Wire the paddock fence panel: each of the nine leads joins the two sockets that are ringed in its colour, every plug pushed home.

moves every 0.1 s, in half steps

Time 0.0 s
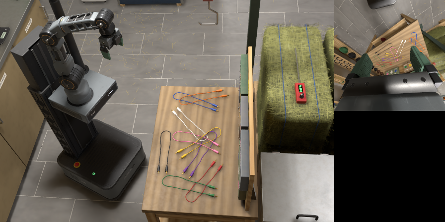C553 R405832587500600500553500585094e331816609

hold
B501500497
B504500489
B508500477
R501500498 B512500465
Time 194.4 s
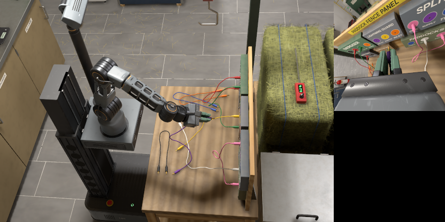C553 R515869506587548509491535407011e402818542

R546556576502502501500
R546556576502502501500
R544562582502502500500
R541564587502502500500
R538560577502502500500
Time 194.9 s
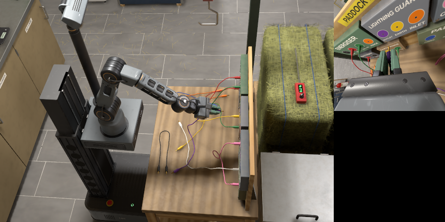C553 R527886528587548509489537408011e412820544

R538548559502502500500
R542530531
R543516509
R543506498
R538502495
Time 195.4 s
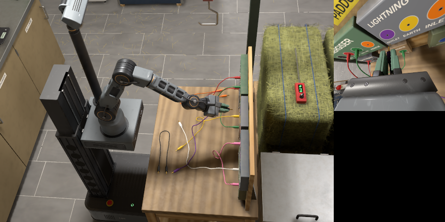C553 R539892533587548508488537408011e423825544

R526500496
R516500496
hold
hold
hold
hold
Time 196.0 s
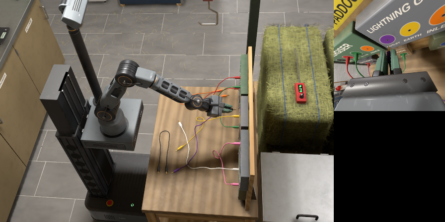C553 R542892533587548508488537408011e426826543

R510498500500500502500
R520496497501500504500
R522498497
R516500498
R516498498
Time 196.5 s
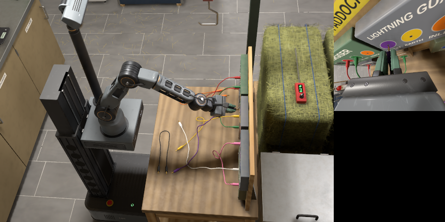C553 R546892532587549508488538408011e429828543

R518500498
R514500499
R510498498
hold
hold
hold
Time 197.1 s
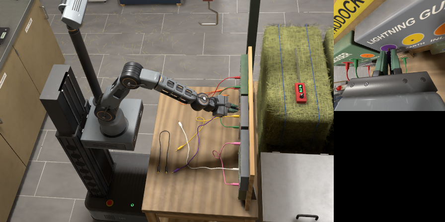C553 R548892532586550509488538408011e431829543

R514498497
R521498495
R530498495499502496500
R534498494
R533498492
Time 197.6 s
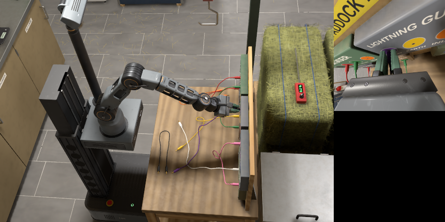C553 R551892532587549509488537408012e434831542

R521498493
R509496496
R497496497500502498500
R495496497
hold
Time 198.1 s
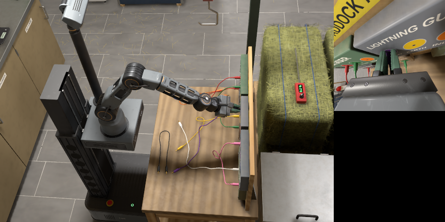C553 R551892532587549509488538408011e433831542

hold
R495496497500500500510
R495496497500500500507
hold
hold
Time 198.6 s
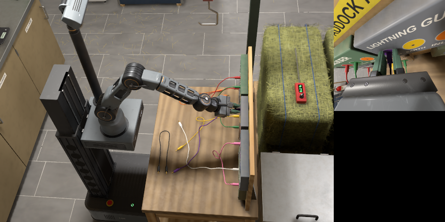C553 R550891531587549509488538408021e433831542

R498500500
R488498501
R476494502
R480494501
hold
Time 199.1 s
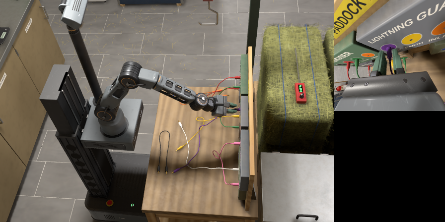C553 R546891532587549508488537408018e430829543

hold
R500500500500500500482
R500500500
hold
hold
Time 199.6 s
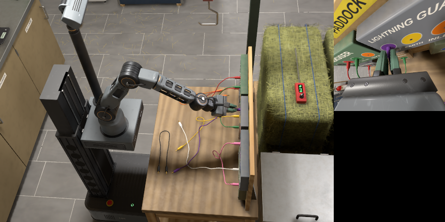C553 R547891532587549509488538408006e430829543

hold
hold
hold
R503500497
R509500496
R525500494500500498500
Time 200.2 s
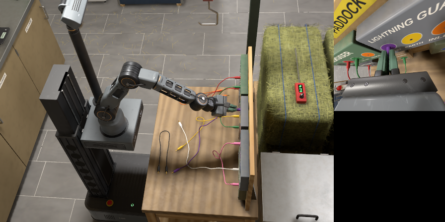C553 R547891532586549509488538408005e430829543

R537500493499502496500
R541498492
R536500494
R515502494499502496500
R496504499500502500500
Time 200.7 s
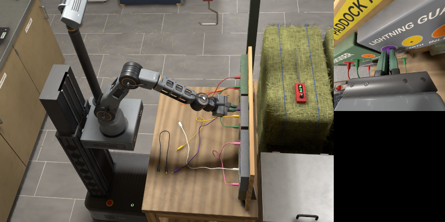C553 R548890531587549509488537408006e431829542

R494504499
R494504499
R494504501
hold
hold
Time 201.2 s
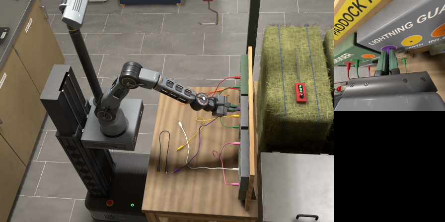C553 R548890531587549508488537408006e430829543

R494504501500498502526
hold
hold
hold
hold
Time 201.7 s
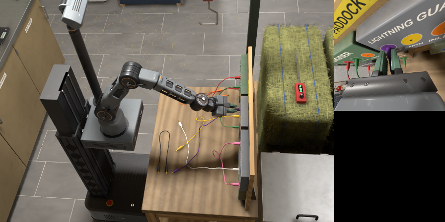C553 R547891532587549509488538408018e430829543

hold
R500500500500500500500
hold
R495496497500502500500
R469482489499514502500
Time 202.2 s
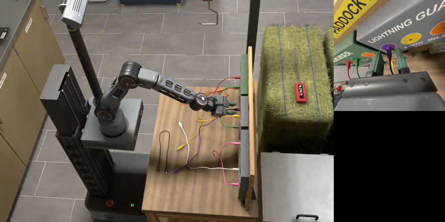C553 R546890531587549507486537408032e429828543

R439470477497526507500
R425472470498540509500
R430490465496552511500
R434508464496558511500
R431518460496558509500
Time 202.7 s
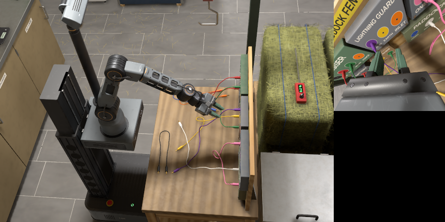C553 R527887523578556470446533422032e415821547

R431528459496556509500
R432540456496556509500
R435550458496558511500
R435556460499558513500
R438558461499558513500
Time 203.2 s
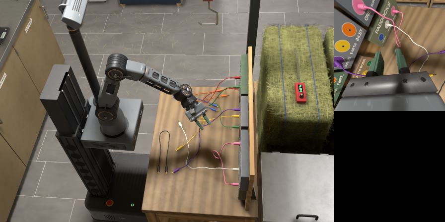C553 R509898512547561436412525460032e415821549

R440556463499556513500
R442556464498556511500
R444554462498558511500
R446554461496556511500
R448556463496556511500
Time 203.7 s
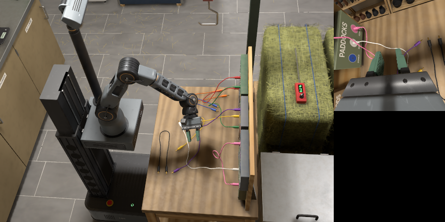C553 R494913502503562421402516509032e427827548

R451560466498556511500
R452566470498556511500
R461564474498556511500
R475554479498554509500
R488544484496554511500
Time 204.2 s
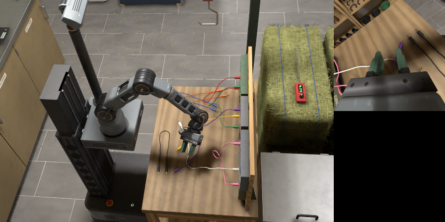C553 R484929495457559431419508557032e443840542

R496536491496554511500
R501532496498552511500
R500530498501548512500
R493530497500538510500
R485530495500528508500
